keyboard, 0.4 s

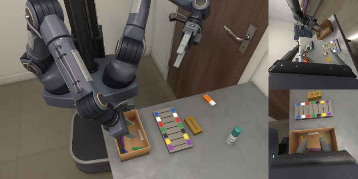R -18 683 402, 49 86 15, 28 1 -96, 43. L 157 506 594, -44 43 -79, 9 90 44, 110. Camera 751, -1 75 66, 100 1 0

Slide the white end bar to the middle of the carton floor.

R> d9 f26 w2 k1 j4 L> a2 f1 s4 k2 e1 l4
